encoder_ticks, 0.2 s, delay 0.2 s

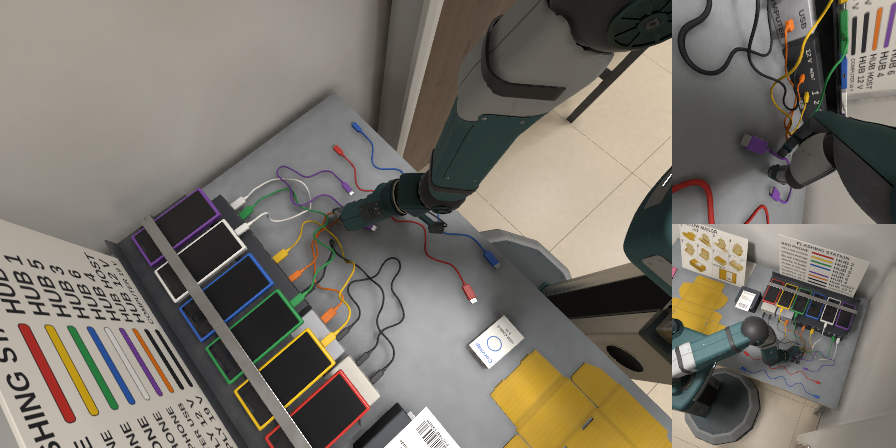R joints -42 71 109 -49 -48, 460 338 20, 55 -11 -83, 20 98 0, 6, tips 15 32 125, 15 62 125, 6 44 74. Torso joints 815. Base. Camera 255 501 719, 27 -16 -95, -64 -77 -5
1572,2851,3293,1492,1497,6,15,32,125,15,62,125,6,44,74,815,0,0,2048

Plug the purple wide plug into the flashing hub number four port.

1552,2817,3361,1442,1465,13,15,27,125,15,67,125,6,44,74,814,0,0,2048
